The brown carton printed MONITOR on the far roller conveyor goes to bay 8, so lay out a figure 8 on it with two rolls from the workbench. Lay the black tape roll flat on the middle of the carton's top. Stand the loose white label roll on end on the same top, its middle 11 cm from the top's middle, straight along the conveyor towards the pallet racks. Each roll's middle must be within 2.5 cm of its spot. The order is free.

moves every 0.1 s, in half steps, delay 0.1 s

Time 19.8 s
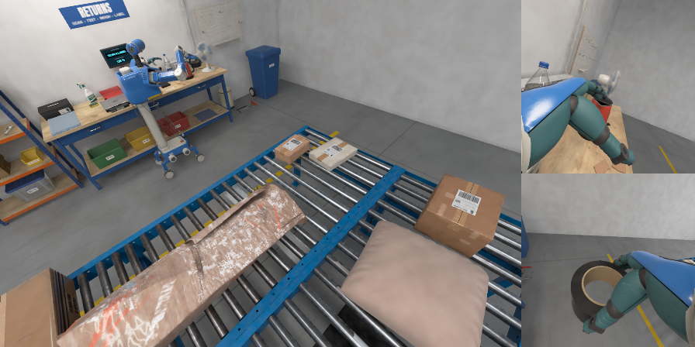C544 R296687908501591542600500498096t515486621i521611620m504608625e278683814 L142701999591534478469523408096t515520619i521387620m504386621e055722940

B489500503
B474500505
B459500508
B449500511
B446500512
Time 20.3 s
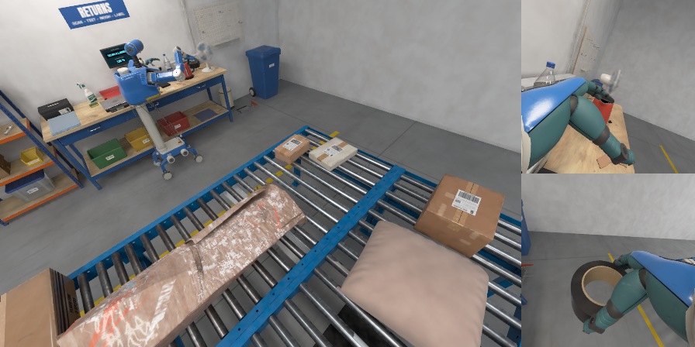C544 R286687903500591542600501500096t515486621i521611620m504608625e267683807 L130701999592534479471522407096t515520619i521387620m504386621e040722927

B451500511
B460500509
B473500506
hold
hold
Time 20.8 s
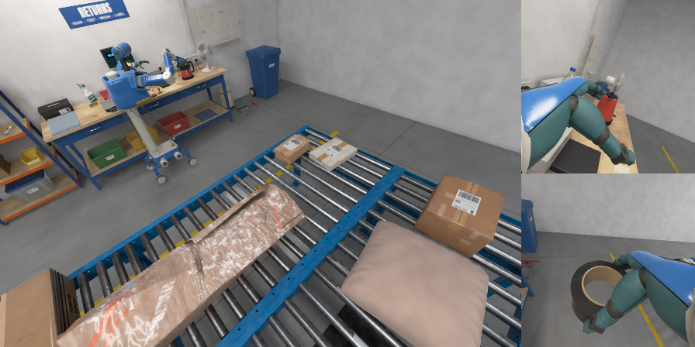C544 R266686892499591542600499503096t515486621i521611620m504608625e254683799 L106700996593534483474523406096t515520619i521387620m504386621e024722913

Rt500509502i500491503m500490501
hold
hold
hold
hold
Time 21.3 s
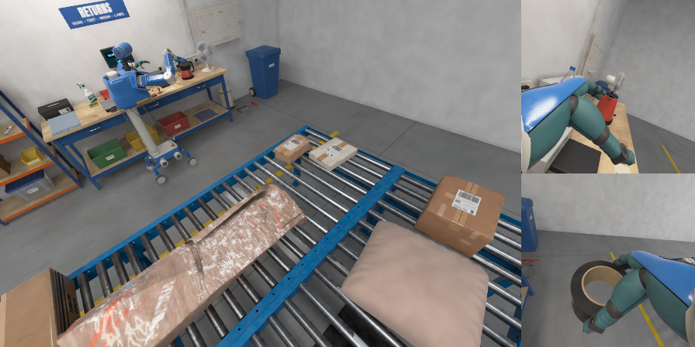C544 R267687894499591542600500503096t515486621i521611620m504608625e255683800 L108701997592534482474523406096t515520619i521387620m504386621e025722913

hold
hold
Rt500511502i500489503m500488501 L486506512502498506500e507510506
R498496494t500514503i500487504m500487501 L467514526504494511500e511516511
R497498493t500515503 L446522543507490517500
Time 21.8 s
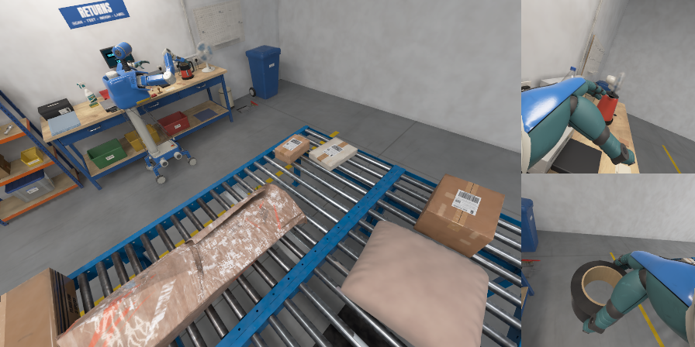C544 R267687894499591542600500503096t516486621i521611620m504608625e255683799 L106702999592537484474523406096t515520619i521387620m504386621e026723914

L432532555508486520500
R498498494 L428536561508482525500
R498500494 L426536562508478525500
R500500494500502500500 L427534559506474526500
R500498494 L427532555503472525500
